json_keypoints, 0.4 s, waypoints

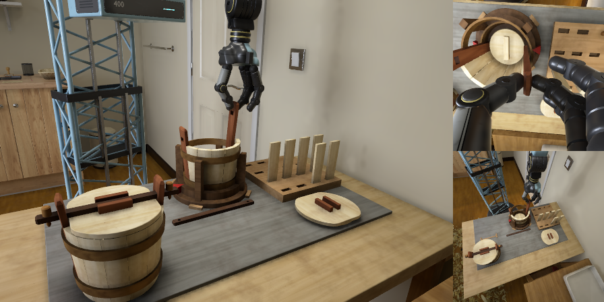R 543 82 284, -2 -5 -100, 35 93 -5, 7, tips 0 -17 176, 30 37 178, 0 13 177, -30 36 178. Base. Camera 1130 -682 471, -59 73 -34, 77 63 3
{"arm": {"points": [544.9, 87.7, 403.9, 538.1, 69.6, 284.7, 547.6, 94.7, 283.4], "thumb": [0.0, -17.3, 176.1], "index": [30.3, 36.6, 177.9], "middle": [0.0, 12.8, 177.2], "ring": [-30.3, 36.0, 178.2]}, "base": [0.0, 0.0, 0.000]}

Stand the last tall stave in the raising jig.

{"arm": {"points": [553.6, 90.3, 376.2, 548.0, 74.5, 257.0, 555.5, 93.0, 255.8], "thumb": [0.0, -9.3, 173.2], "index": [30.3, 36.8, 178.5], "middle": [0.0, 2.4, 172.9], "ring": [-30.3, 36.9, 177.9]}}
